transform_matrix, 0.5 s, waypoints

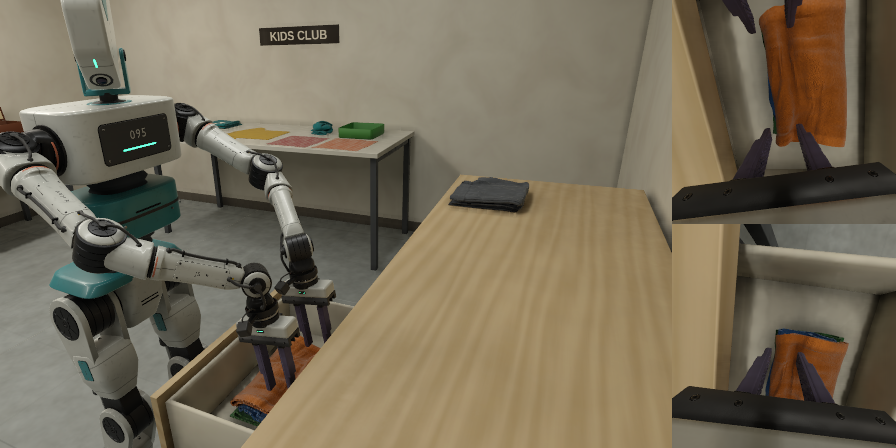R 587 -105 725, 16 1 -99, -99 -5 -16, 46. L 583 72 725, 16 1 -99, -99 -5 -16, 46. Base. Camera 1100 -795 1436, -43 82 -36, 89 45 -3
right matrix: 0.050 -0.986 0.159 0.587 -0.999 -0.049 0.009 -0.105 -0.001 -0.159 -0.987 0.725; gripper: 0.046
left matrix: 0.053 -0.986 0.157 0.583 -0.999 -0.052 0.010 0.072 -0.002 -0.158 -0.987 0.725; gripper: 0.046
base: 0.000 0.000 0.000

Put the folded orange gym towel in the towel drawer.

right matrix: 0.050 -0.986 0.157 0.574 -0.999 -0.049 0.010 -0.106 -0.002 -0.158 -0.988 0.763
left matrix: 0.053 -0.986 0.155 0.570 -0.999 -0.052 0.010 0.072 -0.002 -0.156 -0.988 0.762
